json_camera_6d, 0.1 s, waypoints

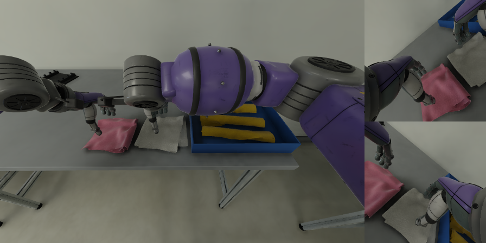R -84 -6 434, 0 68 73, -6 -73 68, 69, tips 15 5 124, 21 89 125, 4 89 125, -13 90 122. L -253 -1 429, 0 69 73, -8 72 -69, 70, tips 15 -4 125, 21 -89 126, 4 -89 125, -12 -89 121. Base. Head 0 46. Camera 1240, 0 -70 -72
{"right": {"position": [-0.084, -0.006, 0.434], "rotation": [-0.998, 0.043, -0.040, -0.059, -0.730, 0.681], "gripper": 0.069, "thumb": [0.015, 0.005, 0.124], "index": [0.021, 0.089, 0.125], "middle": [0.004, 0.089, 0.125], "ring": [-0.013, 0.090, 0.122]}, "left": {"position": [-0.253, -0.001, 0.429], "rotation": [0.997, 0.056, -0.060, -0.081, 0.723, -0.686], "gripper": 0.070, "thumb": [0.015, -0.004, 0.125], "index": [0.021, -0.089, 0.126], "middle": [0.004, -0.089, 0.125], "ring": [-0.012, -0.089, 0.121]}, "base": [0.000, 0.000, 0.000], "head": [0.000, 0.800]}

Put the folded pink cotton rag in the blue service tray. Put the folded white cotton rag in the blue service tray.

{"right": {"position": [-0.084, -0.001, 0.439], "rotation": [-0.998, 0.043, -0.041, -0.059, -0.730, 0.681], "gripper": 0.070, "thumb": [0.015, 0.005, 0.124], "index": [0.021, 0.089, 0.125], "middle": [0.004, 0.089, 0.125], "ring": [-0.012, 0.090, 0.122]}, "left": {"position": [-0.252, 0.004, 0.434], "rotation": [0.996, 0.066, -0.068, -0.094, 0.716, -0.692], "gripper": 0.069, "thumb": [0.015, -0.005, 0.125], "index": [0.021, -0.089, 0.125], "middle": [0.004, -0.089, 0.125], "ring": [-0.012, -0.090, 0.121]}, "base": [0.000, 0.000, 0.000], "head": [0.000, 0.798]}
